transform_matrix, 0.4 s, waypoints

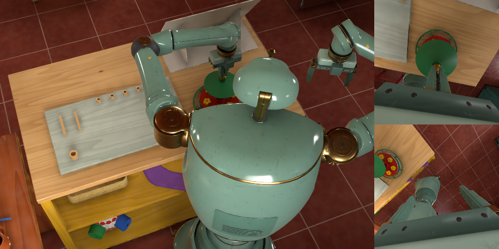R 340 -233 1170, 0 -1 -100, 0 -100 1, 110. L 470 105 987, 0 0 -100, 48 -88 0, 5. Camera -683 128 2393, 54 5 -84, 12 -99 2
right matrix: 1.000 -0.001 0.001 0.340 -0.001 -1.000 -0.006 -0.233 0.001 0.006 -1.000 1.170; gripper: 0.110
left matrix: 0.879 0.477 0.004 0.470 0.477 -0.879 0.002 0.105 0.004 0.000 -1.000 0.987; gripper: 0.005

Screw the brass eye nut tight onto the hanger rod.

right matrix: 1.000 -0.003 0.001 0.340 -0.003 -1.000 -0.006 -0.233 0.001 0.006 -1.000 1.170
left matrix: 0.997 0.080 0.003 0.471 0.080 -0.997 0.001 0.105 0.003 0.000 -1.000 0.986; gripper: 0.000
